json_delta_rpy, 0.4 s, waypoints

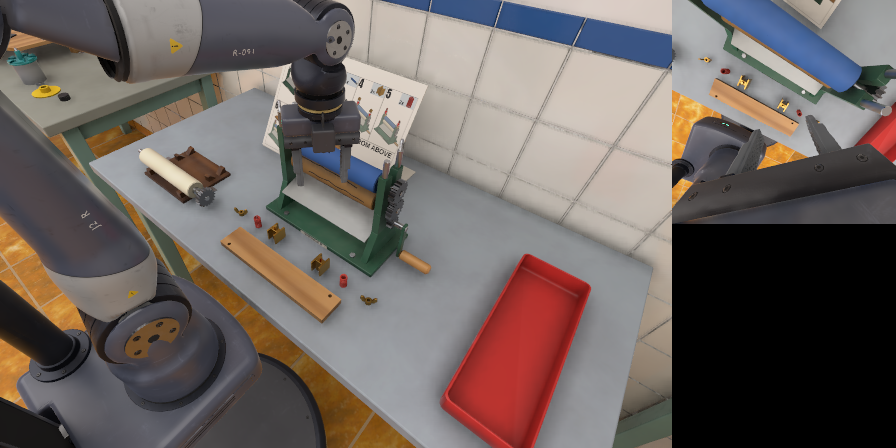R 386 -48 238, 1 0 -100, 74 -68 1, 62. Camera 42 -352 607, 54 43 -73, 63 -77 2

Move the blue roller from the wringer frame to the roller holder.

{"arm": {"position": {"x": 41.2, "y": 19.3, "z": 36.1}, "rotation": {"roll": -0.1, "pitch": 0.0, "yaw": 16.9}}}
